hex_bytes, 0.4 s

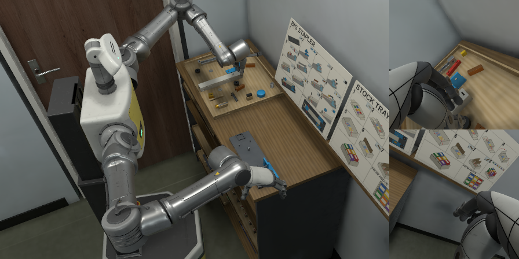R 66 1175 803, 0 100 0, 100 0 9, 104, tips 9 -10 133, 25 112 135, 7 113 135, -11 113 131. L 50 1323 1608, 0 100 1, 12 1 -99, 15, tips 16 -35 135, 26 -66 135, 6 -66 135, -11 -43 71. Base. Camera 1428, -10 72 68, 99 13 0

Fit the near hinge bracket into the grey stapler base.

8058017FE8008008000008008008008008008008008008008008008008233D58617D5804543DB3800800800800800800800800800800800800800800800
